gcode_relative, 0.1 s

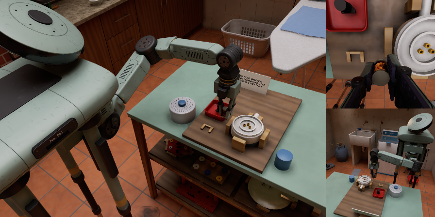R 557 -353 969, -1 1 -100, -5 -100 -1, 21. Camera -187 -663 1696, 58 49 -66, 57 -81 -10

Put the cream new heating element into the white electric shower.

G91 G1 X3.3 Y-18.0 Z5.1 A0.0 B0.0 C0.0 S8.9
